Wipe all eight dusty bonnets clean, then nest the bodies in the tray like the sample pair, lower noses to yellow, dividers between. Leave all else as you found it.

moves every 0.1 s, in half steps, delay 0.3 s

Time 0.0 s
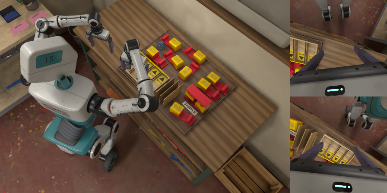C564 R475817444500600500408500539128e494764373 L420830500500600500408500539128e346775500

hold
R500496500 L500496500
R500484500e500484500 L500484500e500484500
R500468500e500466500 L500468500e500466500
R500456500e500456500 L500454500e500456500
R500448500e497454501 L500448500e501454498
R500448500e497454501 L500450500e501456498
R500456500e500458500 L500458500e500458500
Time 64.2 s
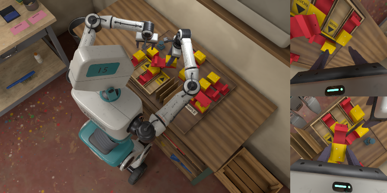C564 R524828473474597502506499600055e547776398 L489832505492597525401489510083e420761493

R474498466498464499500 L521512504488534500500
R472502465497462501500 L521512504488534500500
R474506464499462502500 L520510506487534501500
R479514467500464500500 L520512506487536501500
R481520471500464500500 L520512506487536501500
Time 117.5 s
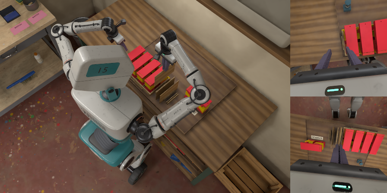C564 R516795441500600499433501574003e553749376 L453824499519597518567500426062e368781493

R434484576e423492567
R435496574e421500563
R439522568e431512555
R450550558 L500500500
R472576536
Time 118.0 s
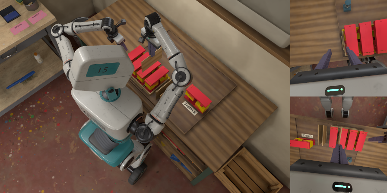C564 R498789461500600499433501574003e533744396 L453824499519597518567500426062e368781493

R488594514
R499602502
R500600500
R500590500
R501576498
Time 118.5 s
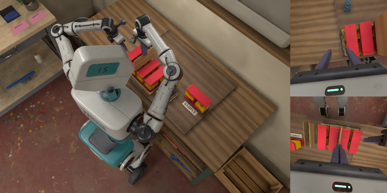C564 R489808472500600500433500574003e524751407 L453824499519597517567500426062e368781493

R501544498
R500514500
hold
hold
hold
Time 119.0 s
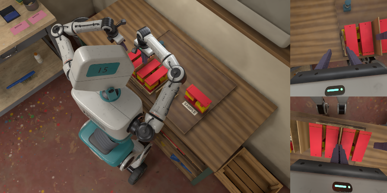C564 R489827471500600500433500574003e529761408 L453824499519597517567500426062e368781492

hold
R500514500
R500528500
R500528500
R500522500500500500513
R500512500
hold
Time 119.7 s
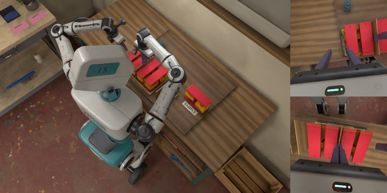C564 R489831472500600500433500574003e530763409 L453824499519597517567500426062e368781493

hold
hold
hold
R502496497
R513480487e513482484
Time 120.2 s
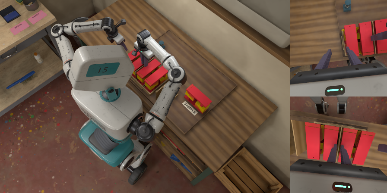C564 R489832472500600500433500574016e530764409 L453824499519597517567500426062e368781493

R526466471 L505500496500500500460
R546470449 L524500478499500502460
R560482430 L546502459497500505460
R567492422 L563506443496500507466
R567496422 L570506436494500506500
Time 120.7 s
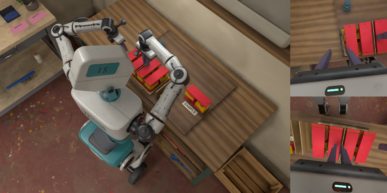C564 R493828467500600500433500574016e533761406 L454824498519597517567500426062e369781493

R565496423e561496421 L571506432494498506500e599484517
R565496423e556496417 L574506431494500506500e601482506
R567498422e550502416 L574504431495500504500
R567498422e545508412 L573506433495500504500
R567498422e540512409 L573506433494500506500
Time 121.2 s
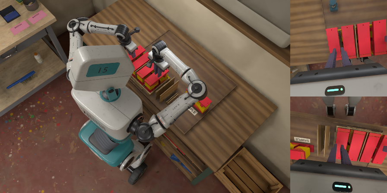C564 R510825446500600501433499574016e552759386 L471825482514598513567500426020e391778498

R567498422e534516408 L573504433494500506500
R567498422e526514405 L573504433495500504500
R565498423 L573506433495500504500
R565498423 L573504433494500506500
R565498426 L573506433494502506500
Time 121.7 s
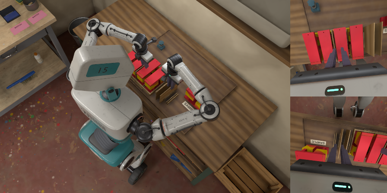C564 R529825425500600501433499574016e564761361 L492827464508599508567501426020e420775496

R560496430 L573506433495500504500
R550498442 L570504433495500504500
R529500466 L564504439495500504500e566496443
R509500489 L554504450496500502500e553496448
L532502473497500501500e530498469
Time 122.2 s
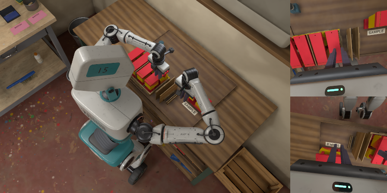C564 R546824405500600501433499574016e567768336 L511828445502600503567501426020e445774484

hold
L502500501
hold
L500502500
L500516500
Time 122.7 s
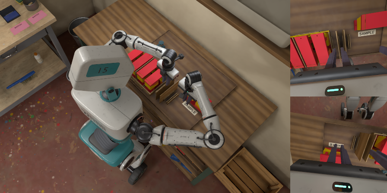C564 R548824403500600500433500574016e567769331 L521829436499600500567501426020e457774473

L499532502
L499536502
L500530500
L500516500
hold
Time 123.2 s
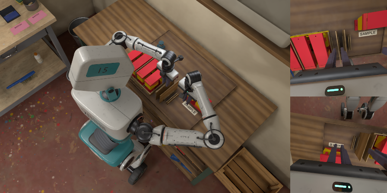C564 R548824403500600500433500574016e567769331 L521833436500600500567500426020e457776473

L500500500
L500500500500500500480
hold
hold
hold
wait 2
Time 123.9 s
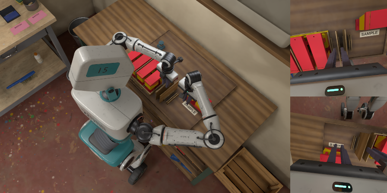C564 R548824403500600500433500574016e567769331 L521836437500600500567500426020e456778474

L500494500
L500464500
L501430498
L501406498e500446486
L499394502e495428482
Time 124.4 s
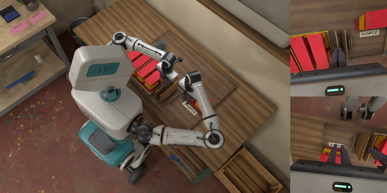C564 R548824403500600500433500574016e567769331 L521835437500600500567500426003e456778474

L494390506e486418481
R496500502500500500504 L487396513e478416483
R481504521 L470412535e457426503
R465508546 L451432556e440444526
R451510564e501476572 L436456573e423458541
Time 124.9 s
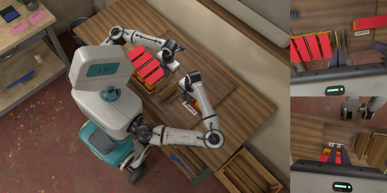C564 R548824403500600500433500574016e567769331 L520808437500600500567500426003e455762470

R444512571e497476582 L430472578e417472546
R443512573e493482588 L427484579e418490549
R443512573e488486588 L426492581e417492544
R447510566 L426496583e414492537
R458508554 L428498582e419502533
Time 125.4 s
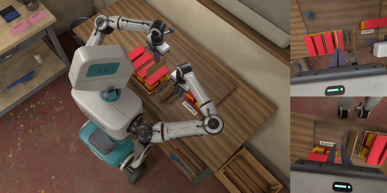C564 R537827417500600499433501574020e567765346 L505794454501600500567500426003e438747477

R476506530 L427510579e422518535
L431524577e424526532
R500500500 L443548565
L456574550
L475594527
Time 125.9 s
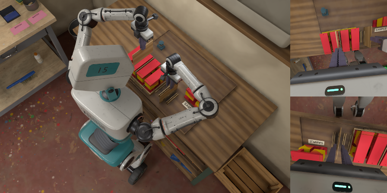C564 R526829430500600499433501574020e563762365 L485795476500600500567500426003e416748488

L492604509e481542518
L500598500e491536513
L503582499e495532511
L500548500
hold
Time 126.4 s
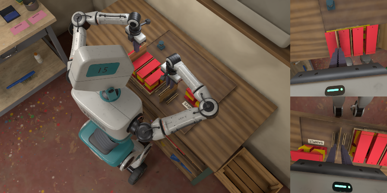C564 R526829430500600500433500574020e563762365 L477820485500600500567500426003e403761495

L500500500
hold
hold
hold
R500516500 L500512500
R500532500 L502526501
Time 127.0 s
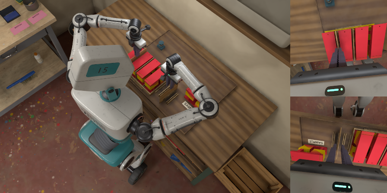C564 R526829430500600500433500574020e564762365 L477826485500600500567500426003e403764496

R500536500 L502530501
R502530501 L500522500
R500516500 L498512499
hold
R500500500
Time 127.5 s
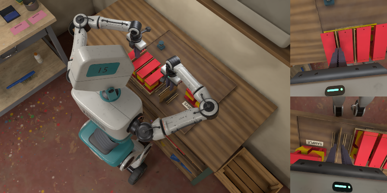C564 R526835430500600500433500574020e564765365 L477831485500600500567500426003e403766497

R500500500500500500480 L500500500500500500513
hold
hold
hold
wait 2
R500496500 L500496500
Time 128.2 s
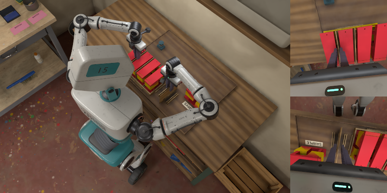C564 R527836430500600500433500574014e564766365 L477832485500600500567500426016e403767497

R500468500 L494478506
R498438503 L484460513
R485420516 L464464529
R469418532e473456535 L447478544e445496497
R461420546e464454548 L446488546
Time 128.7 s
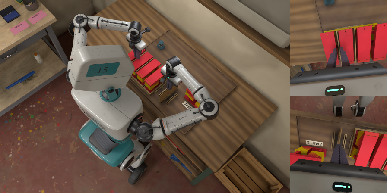C564 R527834430500600500433500574003e564765365 L476830486500600500567500426016e402766497

R457422548e459456552 L454490537
R456426550e454460551 L474496521
R454428551 L490500508
R453432553
R451438554
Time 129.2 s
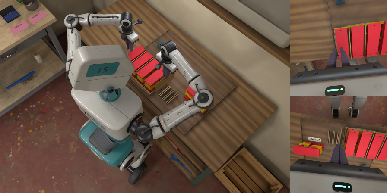C564 R519812439500600499433501574003e556754375 L464824495500600500567500426016e390766496

R447464556
R451500554
R470548535
R490584515e512528510
R501600503
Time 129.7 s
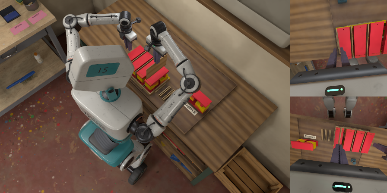C564 R504796455500600499433501574003e538746393 L463824496500600500567500426016e389766496

R503598499
R500590500
R498574499
R498542499
R501514498
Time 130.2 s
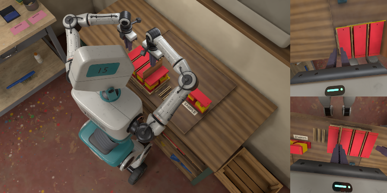C564 R501819458500600500433500574003e542756396 L463824496500600500567500426016e389766496

hold
hold
hold
hold
hold
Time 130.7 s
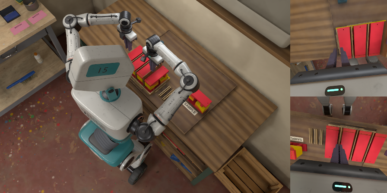C564 R501827458500600500433500574003e544758396 L463824496500600500567500426016e389766496

R499514502
R497526501
R498528499
R500522500502500501513
R500512500
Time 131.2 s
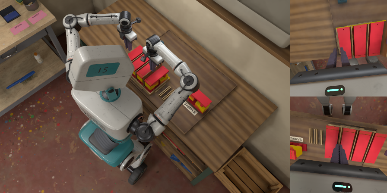C564 R501827458500600500433500574003e544759396 L463824496500600500567500426016e389766496

R500504500500500500500
R500500500
hold
hold
R503496499 L500496500500500500540
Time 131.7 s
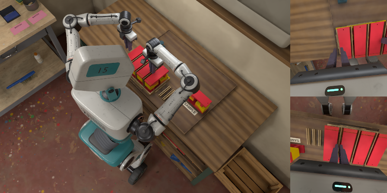C564 R501832458500600500433500574016e544761397 L463824496500600500567500426016e389766496

R511478490 L500480500500500500540
R526460479 L500466500500500500540
R547460461e532478451 L501474498500500500536
R564472446500500500540e543482435
R574480438500500500540
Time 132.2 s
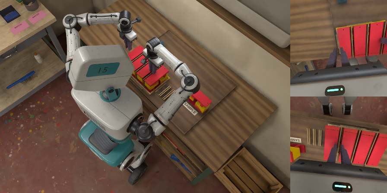C564 R503829457500600500433500574016e546759394 L463821496500600500567500426034e389765496

R574482438497500501540
R574482438497500501540
R571484439498500499540
R565486444500500500523
R554488454e519504441
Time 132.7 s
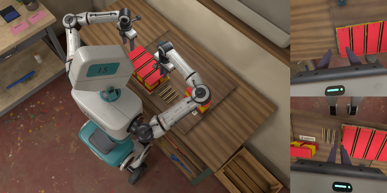C564 R519823443500600501433499574016e556757378 L463819496500600500567500426060e389764496

R532494473498500499500e507496467
hold
R500500500
hold
hold
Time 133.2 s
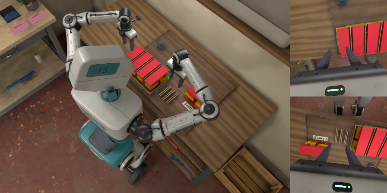C564 R534819430500600501433499574060e563758361 L463819496500600500567500426060e389764496

hold
hold
hold
hold
hold
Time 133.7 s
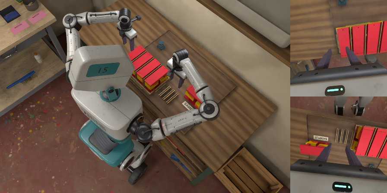C564 R534819430500600500433500574060e563758361 L463819496500600500567500426060e389764496

hold
hold
hold
hold
hold
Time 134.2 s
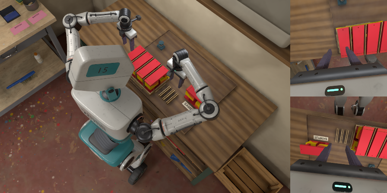C564 R534819430500600500433500574060e563758361 L463819496500600500567500426060e389764496

hold
hold
hold
hold
hold
